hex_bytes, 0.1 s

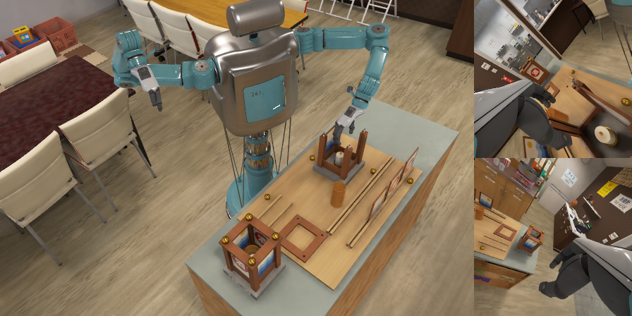R -347 746 984, 1 100 -1, 42 -1 -91, 20, tips 15 22 124, 15 71 126, 7 43 74. L 342 1049 1074, 4 100 -7, 78 1 63, 70, tips 15 -4 125, 21 -89 126, 4 -89 126. Base. Camera 2101, -7 73 68, 100 10 0

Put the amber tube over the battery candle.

800800800800800800C9080080080080080080080080080076572D78A7E18177A8447800800800800800800800800800800800800
